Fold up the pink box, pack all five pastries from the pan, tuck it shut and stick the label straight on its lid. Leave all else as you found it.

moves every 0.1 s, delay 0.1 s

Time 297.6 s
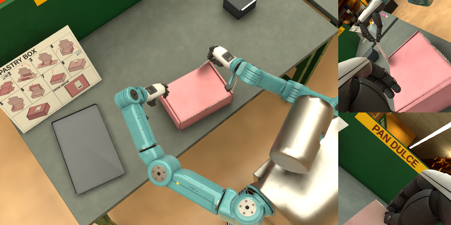C566 R517832455461582542452443566000t514541623i519551625m504552625e604855426 L465839415502599513425510435038t515479625i521427625m504426626e474812335

R469501456508499509500e483498491
R469501456508499509500e478503481 L497500496
R468502456508500509500e476505475 L486500481500496500500
R467502456508500509500e476503473 L475500466500493500500
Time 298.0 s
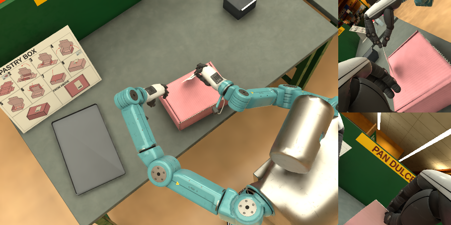C566 R503832437451570552460429559000t514541623i519551625m504552625e596854422 L464839414502599513425510434038t515479625i521427625m504426626e473812335

R467501455508499509500e475496479 L469501458500491500500
R468501455508499509500e473485489 L469500458500491500500
R469501456509499509500e469476493 L469500458500491500500
R472501461508500508500e470474491 L472500461500492499500
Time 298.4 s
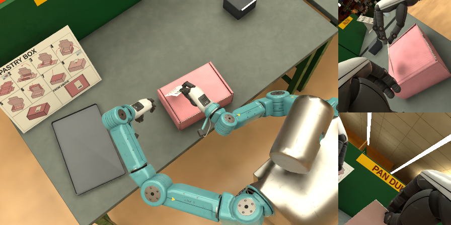C566 R488832419443556559470418549000t514541623i519551625m504552625e585852414 L451839397500599513434510425038t515479625i521427625m504426626e467815320

R483501477e481484492 L483500476
R494500493501500501500e494494497 L494500492500499500500
L500500501
R500500500500499500500
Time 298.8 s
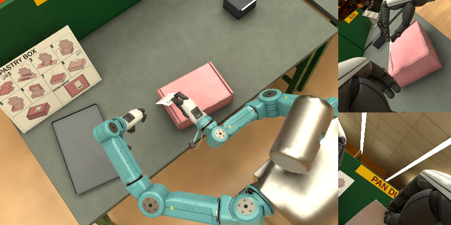C566 R482832411440549563475414544000t514541623i519551625m504552625e577845411 L445839389499599514439510422038t515479625i521427625m504426626e465816311

hold
hold
hold
hold
R501500501
